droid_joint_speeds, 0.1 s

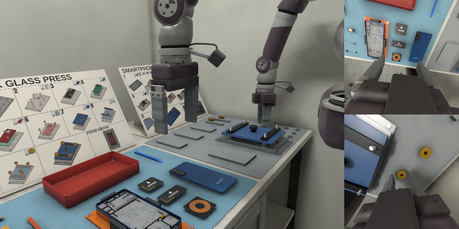R joints 8 18 52 89 0 20 -49, 396 -238 36, 1 0 -100, 65 -76 1, 40. L joints 21 18 9 121 0 32 -20, 369 307 175, 1 0 -100, 2 -100 0, 88. Torso joints 802. Base. Camera 38 686 322, 65 -72 -25, -75 -66 -4

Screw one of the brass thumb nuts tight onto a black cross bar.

[0.00, 0.15, 0.05, -0.08, 0.00, -0.12, 0.00, 0.57, 0.00, 0.00, 0.00, 0.00, 0.00, 0.00, 0.00, 0.06, 0.000, 0.000, 0.000, 0.00]
